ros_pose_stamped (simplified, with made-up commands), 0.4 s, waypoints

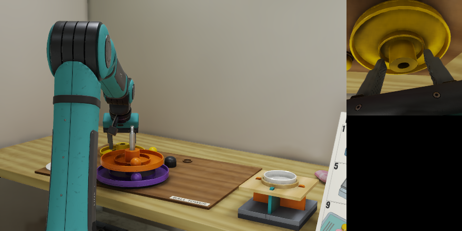R 574 618 41, 26 37 -89, -81 59 0, 62. Camera -343 -861 507, 59 78 -21, 80 -61 1
pose: {position: {x: 0.5743, y: 0.6178, z: 0.0410}, orientation: {x: -0.440, y: 0.867, z: 0.107, w: 0.207}}
gripper: {position: 0.0625}

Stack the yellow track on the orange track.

pose: {position: {x: 0.5754, y: 0.6180, z: 0.0407}, orientation: {x: -0.440, y: 0.867, z: 0.107, w: 0.207}}
gripper: {position: 0.0365}
